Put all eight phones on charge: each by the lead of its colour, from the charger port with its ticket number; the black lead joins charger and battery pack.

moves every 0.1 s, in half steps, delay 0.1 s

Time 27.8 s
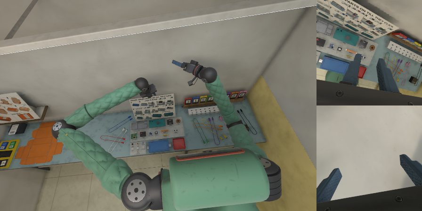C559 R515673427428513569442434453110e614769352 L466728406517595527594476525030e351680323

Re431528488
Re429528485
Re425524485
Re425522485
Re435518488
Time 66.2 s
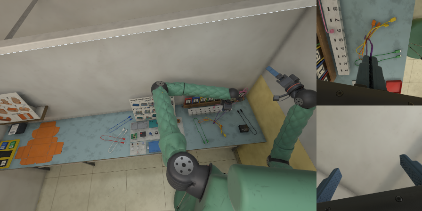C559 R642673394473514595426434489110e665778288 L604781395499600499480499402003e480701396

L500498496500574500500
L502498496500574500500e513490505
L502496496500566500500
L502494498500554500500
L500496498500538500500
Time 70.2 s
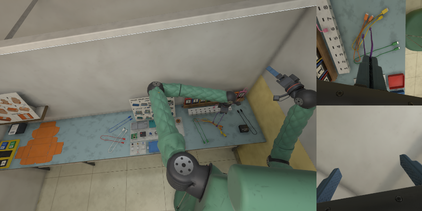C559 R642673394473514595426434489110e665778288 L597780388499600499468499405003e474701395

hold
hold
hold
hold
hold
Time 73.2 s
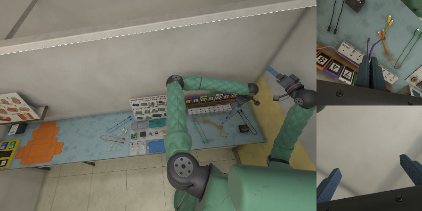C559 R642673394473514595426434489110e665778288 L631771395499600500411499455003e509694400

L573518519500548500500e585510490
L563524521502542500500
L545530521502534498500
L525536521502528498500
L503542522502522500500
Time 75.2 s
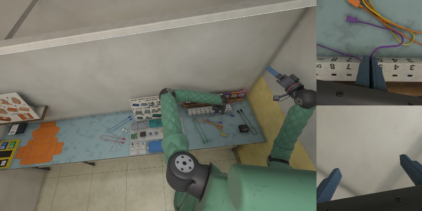C559 R642673394473514595426434489110e665778288 L602833415500600500401500515003e491720393

L444560507
L452550506
L460542503
L468534502
L476524501
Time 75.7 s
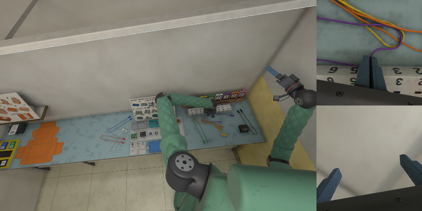C559 R642673394473514595426434489110e665778288 L587850418500600500401500515003e484726390

L484518500
L492508499
L496502498
L498500498
hold
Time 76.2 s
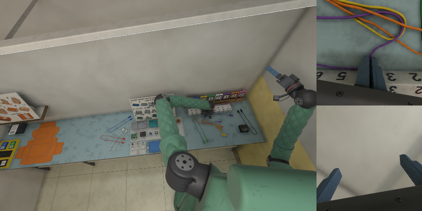C559 R642673394473514595426434489110e665778288 L583855418500600500401500515003e482728389

hold
hold
L500496498500500500519
hold
hold
hold
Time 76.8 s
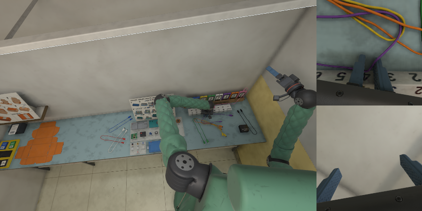C559 R642673394473514595426434489110e665778288 L583855418500600500401500515022e482728389

hold
hold
hold
L502484496
L502470496
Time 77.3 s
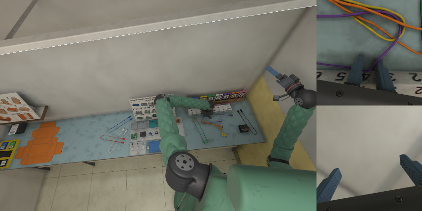C559 R642673394473514595426434489110e665778288 L583855418500600500401500515022e482728389

L502446496e501476510
L501426494
L505408489
L504398483
L507394477e491454513
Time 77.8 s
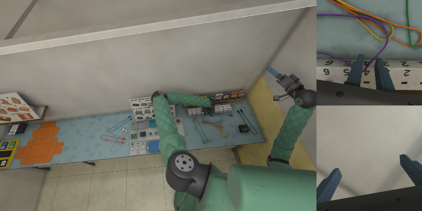C559 R642673394473513595426434489110e665778288 L583843418500600501401500515022e477720391

L509400473
L513408470
L512422468
L509444473
L506468483
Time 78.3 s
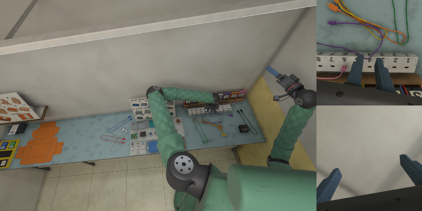C559 R642673394473513595426434489110e665778288 L586815411500600501401500515022e471708393

L503482490
hold
hold
L502498498
hold
hold
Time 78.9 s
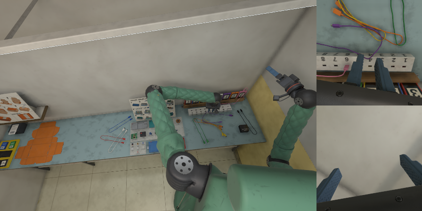C559 R642673394473514595426434489110e665778288 L586811409500600500401500515022e470706393

L502496496
L503496496
hold
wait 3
L508496497502498500500
L518492496502492498500
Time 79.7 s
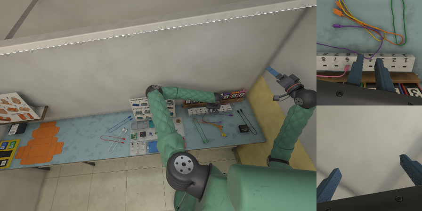C559 R642673394473514595426434489110e665778288 L587811409500600500401500515022e471706393

L532488496502488498500
L544484497502482496500e532524502
L556480493503476494500e536534500
L566476492503472492500e540538499
L578470493503466488500e546540498
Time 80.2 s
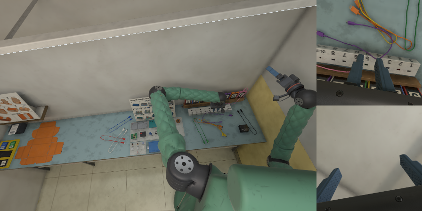C559 R642673394473514595426434489110e665778288 L598807408504600503400504499022e476710393

L582466492503462488500e550544496
L585462490500458486500e554548494
L589460489498452484500e555552491
L591456489496448482500e559556489
L591454489494446483500e561558485
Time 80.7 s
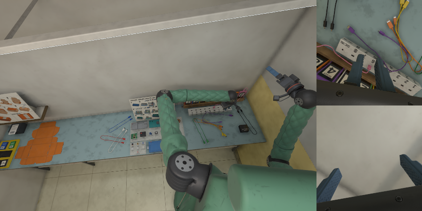C559 R642673394473514595426434489110e665778288 L618799407514599506408515465022e487721392

L587452490492444481500e560560481
L581452490489444479500e558558479
L574452493488444481500e556556477
L570452494484442482500e557560473
L562456497482440482500e555558469
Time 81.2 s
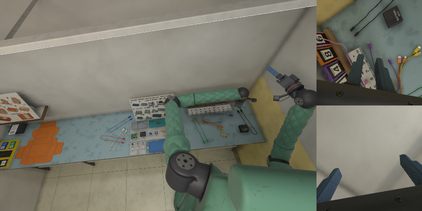C559 R642673394473513595426434489110e665778288 L643786405528596507446522419022e500735387

L553460502482442482500e551554470
L545462503482446484500e547550470
L534468502482450486500e543546471
L529472505482454486500e539540471
L523478505482460488500e535536474
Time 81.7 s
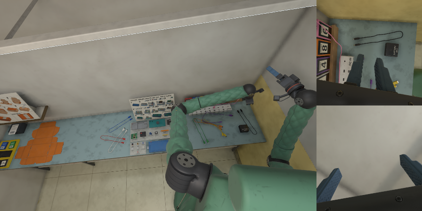C559 R642673394473513595426434489110e665778288 L655776406539592508497510401022e511749380

L517482504485466490500e533530476
L513484505487470491500e528524481
L508488503489476495500e524518485
L504492502492484497500e521512489
L502494500496492497500
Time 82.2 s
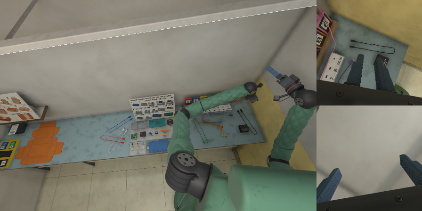C559 R642673394473513595426434489110e665778288 L659773408543590507525496403022e517757374

hold
hold
hold
L500496498
hold
L498496498
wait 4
L500494498498496500500
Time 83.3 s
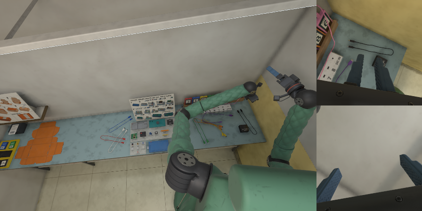C559 R642673394473513595426434489110e665778288 L659773408544589507527494404022e517758373

L502492500496490498500
L504492503492482497500e521512487
L507490505487476495500e526520481
L507488507485470494500e528522479
L505488509481464492500e529526474
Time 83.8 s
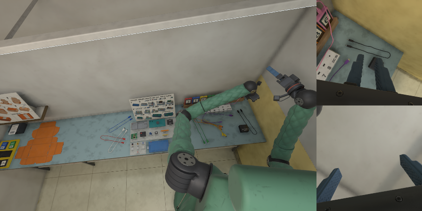C559 R642673394473513595426434489110e665778288 L660771409545589507538488408022e520760371

L503490512477458491500e532528468
L502492516473452489500e536532463
L498496516469446490500e539534459
L492502519465442490500e539536457
L488508522461440491500e541536453
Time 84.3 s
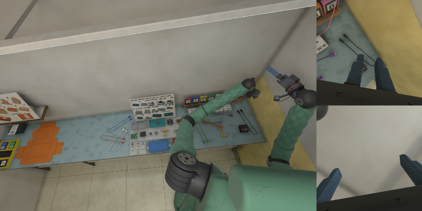C559 R642673394473513595426434489110e665778288 L661770413550586506569464437022e526769362

L484516520459438493500e542536451
L478522521457434493500e542536447
L472530519455434493500e540534445
L468540516453436496500e538532445
L465546512451436498500e538528445
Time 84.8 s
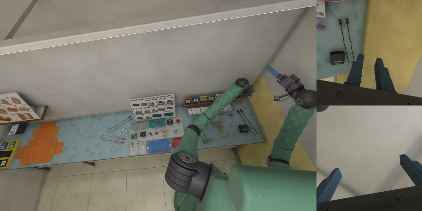C559 R642673394473513595426434489110e665778288 L657774419554584503584446497022e535781347

L461554511451436498500e536526445
L461558507454438500500e532524448
L460560501454442502500e531520452
L459562495454446503500e529518452
L461558493460452503500e525512459
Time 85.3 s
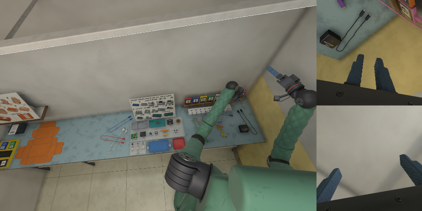C559 R642673394473513595426434489110e665778288 L646791422556583496560463571022e543789330

L463556490464456504500e522510463
L468548488468464504500e519508472
L473544489472470503500e516506480
L478534488478476505500e514502486
L483522492486484504500
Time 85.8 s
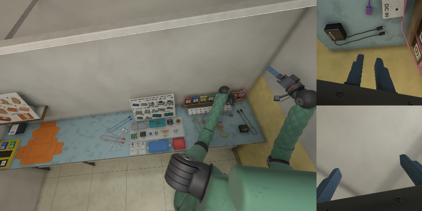C559 R642673394473513595426434489110e665778288 L638806420557582489528493596022e547794318

L489512495492490501500
L494504497
hold
L498496498
hold
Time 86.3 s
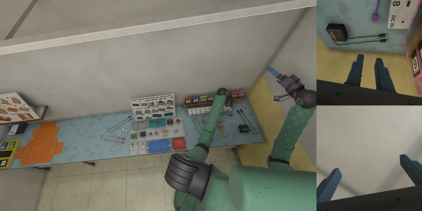C559 R643673394473513595426434489110e665778288 L635809419556582488520500598022e548795315

hold
hold
hold
L496498498
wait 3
L498508500
L498522500500500500505
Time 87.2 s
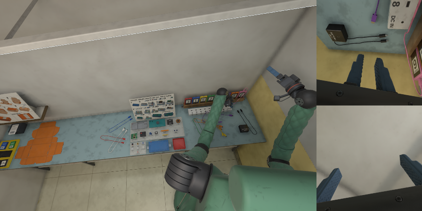C559 R643673394473513595426434489110e665778288 L635810419556582488520500598022e548795315

L498546498
L498570498
L498588498
L498594500
L498590500
